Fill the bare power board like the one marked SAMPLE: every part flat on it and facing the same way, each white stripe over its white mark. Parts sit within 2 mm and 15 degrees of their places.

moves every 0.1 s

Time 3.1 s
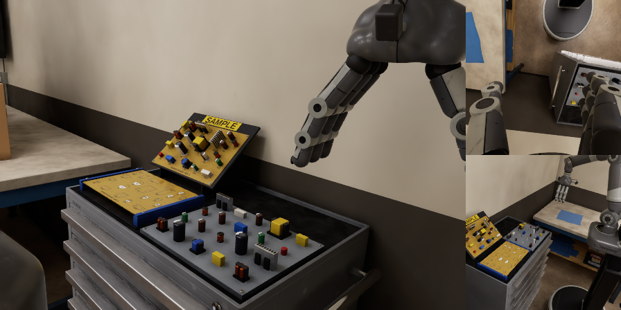C515 R544523348500600500421500561152t500408676i530590678m500590678r470590678e455420321

hold
B502500505
B506500517
B512500534
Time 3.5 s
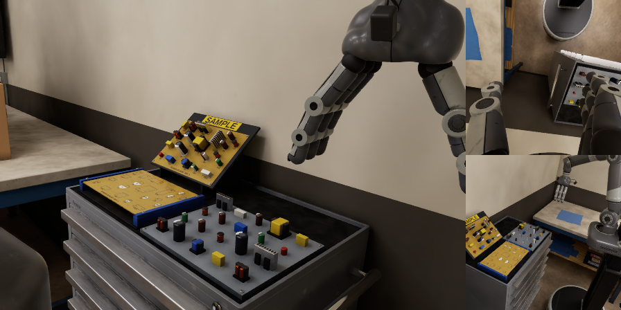C515 R543523353500600500419500559152t500408676i530590678m500590678r470590678e456420322

R499500502 B517501549
R498500503 B521501560
B523501564
B524501566
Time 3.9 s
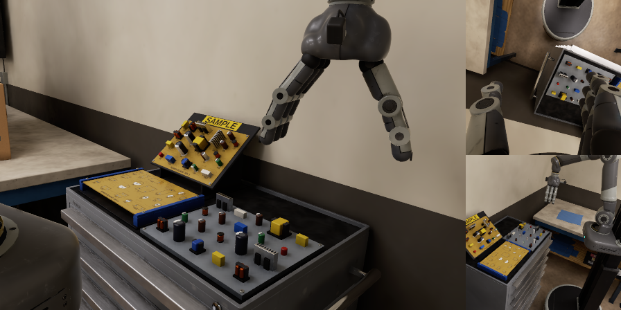C515 R536523382500600500410500543152t500408676i530590678m500590678r470590678e456420335

B522501564
B520501556
R500500499 B516501543
B510500528
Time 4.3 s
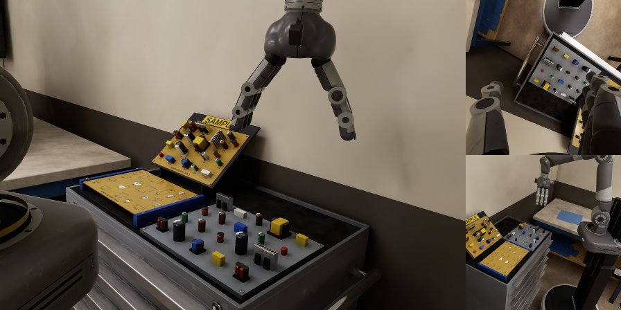C515 R526523406500600500404500528152t500408676i530590678m500590678r470590678e454420347

R501500498 B504500512
R501499497
hold
hold
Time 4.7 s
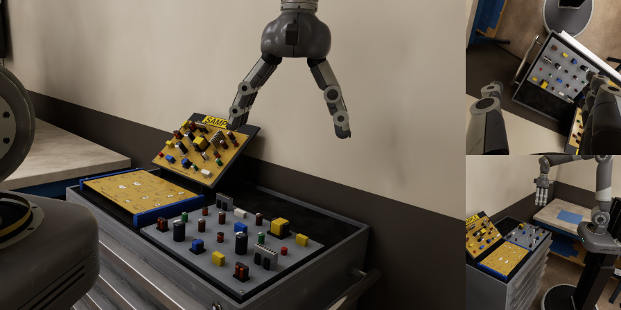C515 R525523407500600500404500527152t500408676i530590678m500590678r470590678e453420348

hold
hold
R500500499
hold
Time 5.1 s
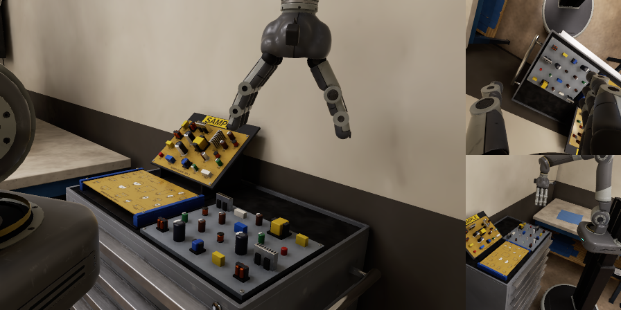C515 R525523406500600500404500527152t500408676i530590678m500590678r470590678e453420348

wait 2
Ri500502499r500502499
Ri500511495r500511495
Ri500517491r500517491
Ri500523487r500523487
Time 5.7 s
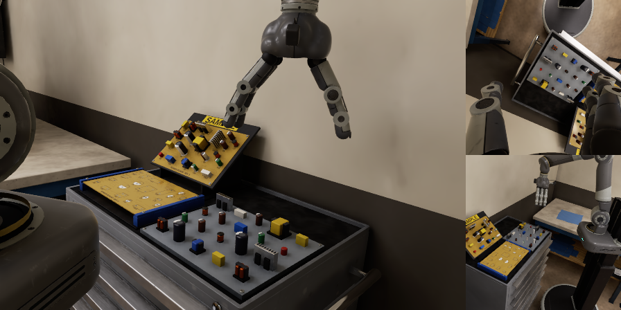C515 R525523406500600500404500527152t500408676i530602672m500590678r470602672e453420348

Ri500521487r500521487
Ri500518487r500518487
Ri500511491r500511491
hold
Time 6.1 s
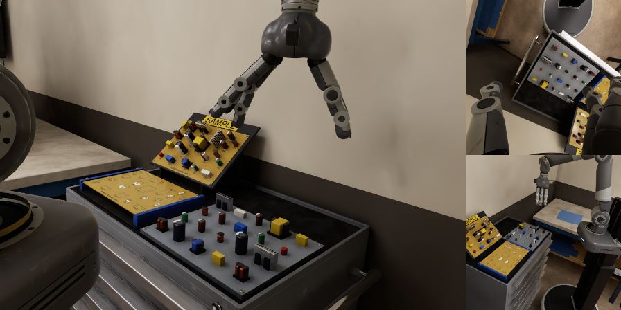C515 R525523406500600500404500527152t500407676i530623658m500590678r470623658e453420348

hold
R498500501t500509500m500492500
R493500504t500512500m500488500
R483500510501502500500t500511500m500489500
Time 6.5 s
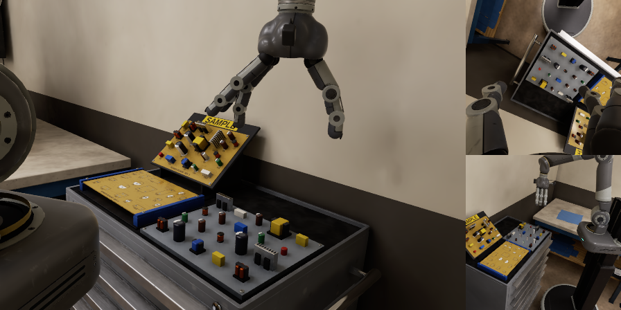C515 R523523408500600500404500528140t500417677i530625657m500580679r470625657e453420348

R472500516503503499500t500509499m500490499
R460499522504504499500t500508499m500489499
R452499527504504499500t500507500m500489500
R448500530504505499500t500507500m500488500
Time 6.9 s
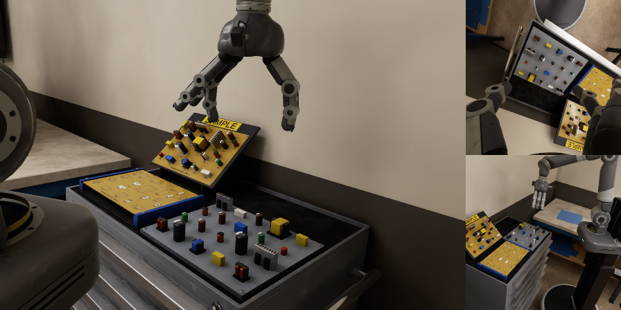C515 R505523419502600506406500534119t500425676i530625657m500568678r470625657e447418344

R446500531504505499500t500507500m500488500
R446500531504505499500t500507500m500488500
R447500530504505499500t500508499m500488500
R448504530505504499500t500508499m500488500
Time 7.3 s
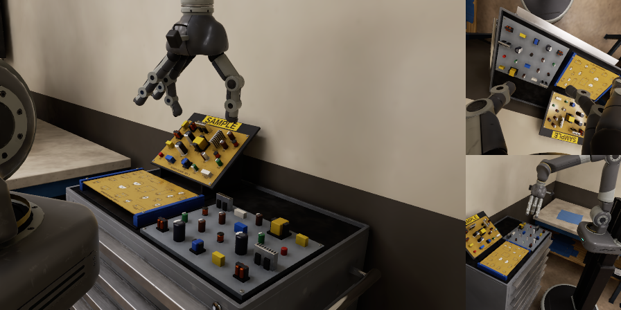C515 R482523434506599511409501542096t500434676i530625657m500553678r470625657e442417342

R450509529505504499500t500509500m500488500
R457517524504504499500t500509500m500488500
R467524519503503499500t500510500m500488500
R480523512t500510500m500489500
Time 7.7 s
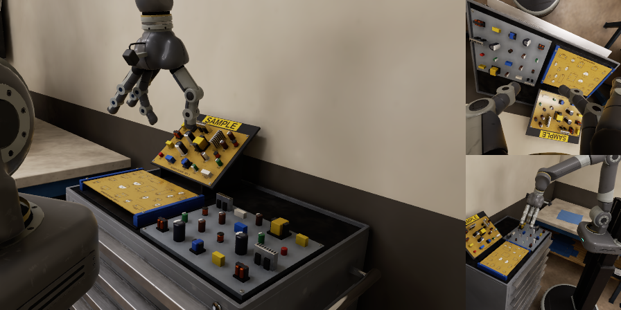C515 R465531444509599515412501547072t500444676i530625657m500539678r470625657e441418347

R491517505t500510500m500495500
R498509501501500501500t500512500m500496500
Rt500512500
Rt500512500
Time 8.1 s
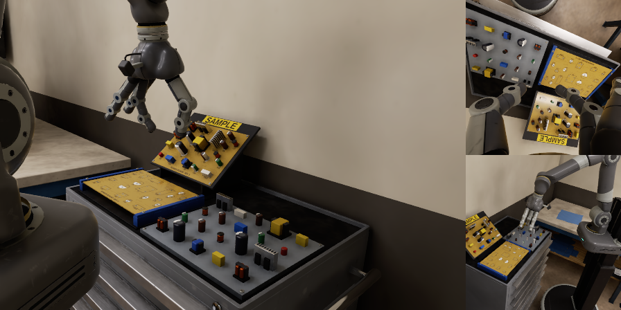C515 R464535445508598516412500547054t500456676i530625657m500534678r470625657e441419350

Rt500502500m500496500
Rt500508498i500496504m500485496r500496504
Rt500505500i500501500m500501500r500501500
Rt500508499i500497502m500493498r500497502
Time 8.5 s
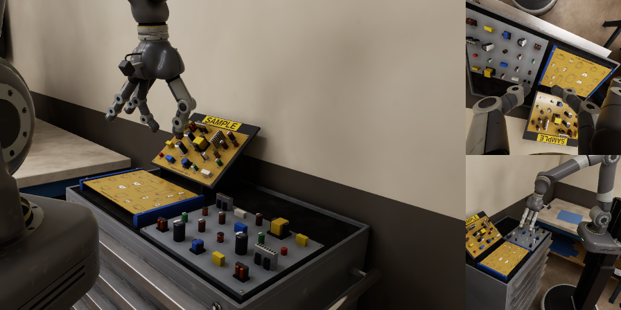C515 R464535445508598516412500547041t500463675i530624658m500527677r470624658e441419350

Rt500502501i500501499m500508502r500501499
Ri500502498r500502498
Ri500503497r500503497
Ri500505496r500505496
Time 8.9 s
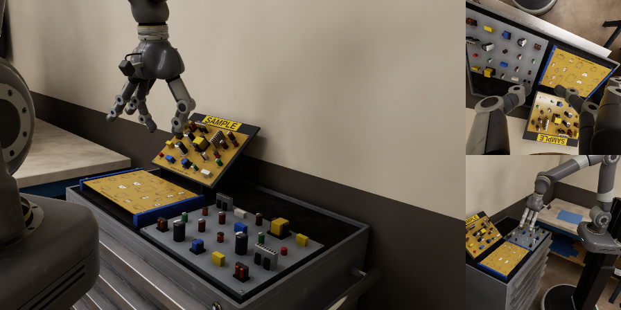C515 R464535445508598516412500547045t500464676i530621660m500532678r470621660e441419350

hold
hold
R501500499500502500500t500505500i500502498m500495500r500502498
R502500497500505500500
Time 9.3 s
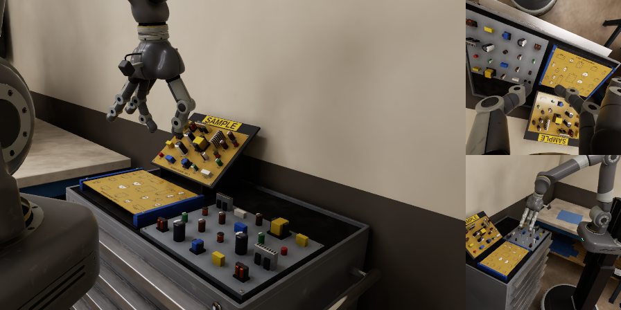C515 R465535445508598516413500549041t500466676i530623659m500531678r470623659e441419350

R505500493499512501500t500506500m500495500
R509501489499519502500t500502500
R513506484499527502500t500506499i500501499m500492498r500501499
R516512480498534503500t500503499i500503497m500497499r500503497
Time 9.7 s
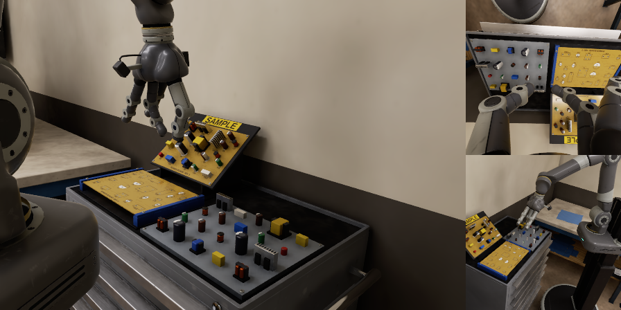C515 R469537439510599511434498575030t500471676i530621661m500525677r470621661e441418349

R517521478498537504500t500507498i500501499m500491497r500501499
R517528478499538504500t500500501i500505496m500502501r500505496
R517534478500539504500t500499501
R518537478501539504500m500505502r500504496
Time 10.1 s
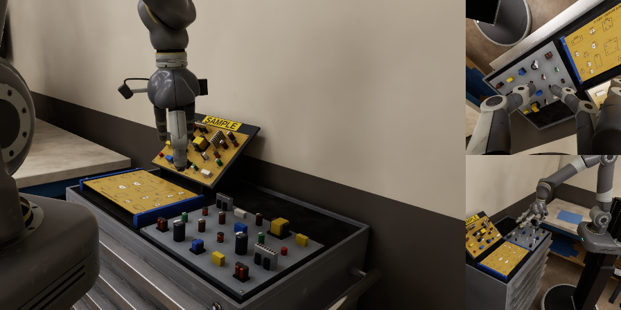C515 R476550429508600505488496599028t500473676i530624658m500524678r470624658e443419352

R518540477501538503500
R518541477502538503500
R517539478503537503500
R517537478503535503500
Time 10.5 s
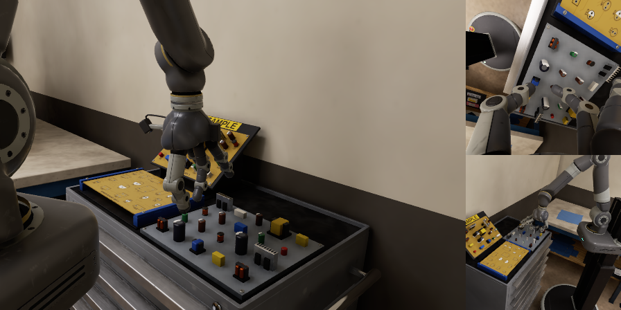C515 R483568419505600504545494589030t500472676i530625656m500526678r470624657e447422360

R514533481503530502500
R510528486502523501500
R506520492501514500500
R503512496501507500500
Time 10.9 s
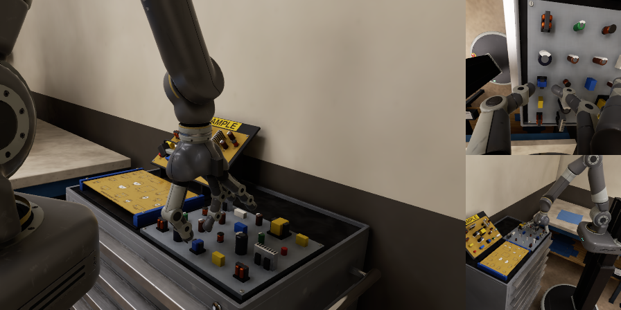C515 R487579413505600504570493571030t500472676i530625656m500526678r470625657e451426368

R501506498
hold
hold
hold
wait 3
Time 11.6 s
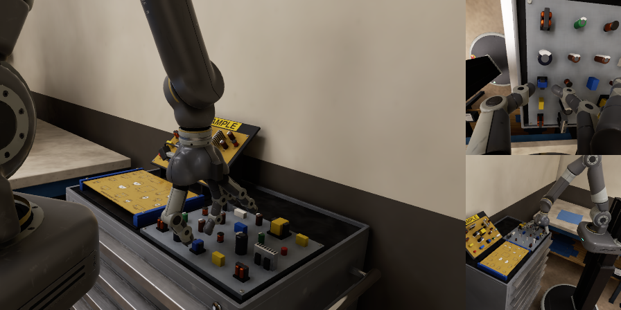C515 R487580413505600505570493571030t500472676i530625656m500526678r470625657e452426369

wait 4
R500502500
R500506500
R500509501
R500510501
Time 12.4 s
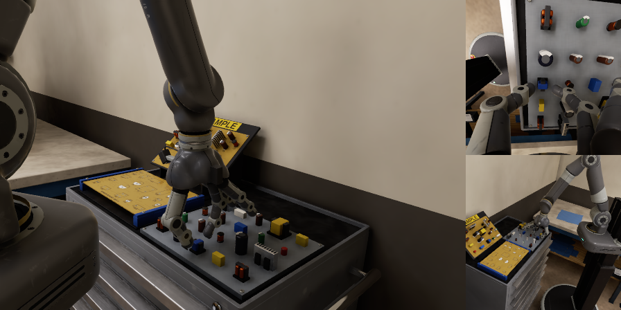C515 R487582413505600505570493571030t500472676i530625656m500526678r470625657e453427371

R500509500
R500507499
R500503500
hold
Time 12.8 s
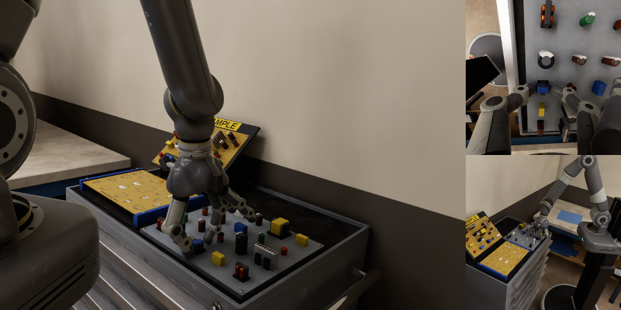C515 R487585413505600505570493571030t500472676i530625656m500526678r470625657e454429373

hold
Rt500505500m500496500
Rm500495500
Rt500505500m500495500
Rt500505500m500495500
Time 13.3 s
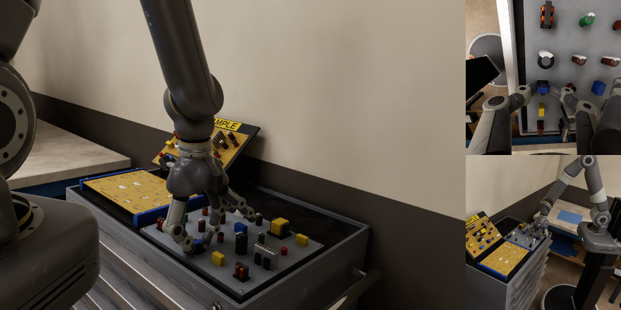C515 R487585413505600505570493571022t500476676i530625656m500522678r470625657e454429373

Rt500505500m500495500
Rt500501500m500498500
Rt500504498i500498502m500493497r500498502
Rt500509496i500494505m500486494r500494505
R500499500t500513495i500493506m500481492r500493506
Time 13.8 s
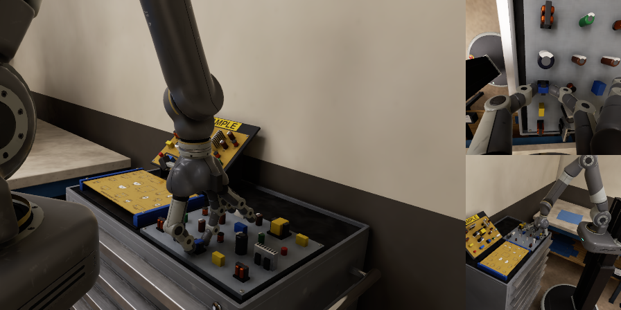C515 R487585413505600505570493571017t500479676i530623658m500519678r470623659e454429373

R500493500i500493506r500492506
R498486501i500492506r500492506
R493478506i500492506r500492506
R487473513i500492506r500492505
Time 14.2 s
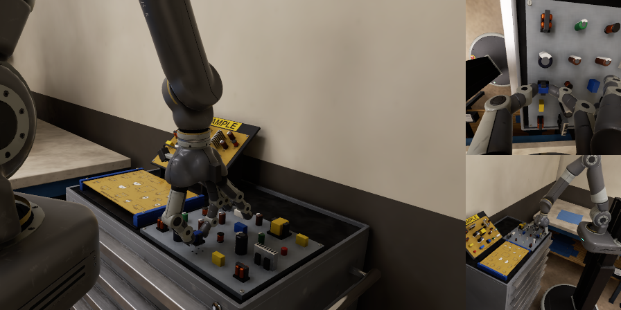C515 R486579414505600505570493571016t500479676i530614666m500519678r470613666e451426369

R477474523i500492505r500492505
R468479532i500492505r500492505
R461488539i500495503r500492505
R457496542499500501500i500495503r500492505
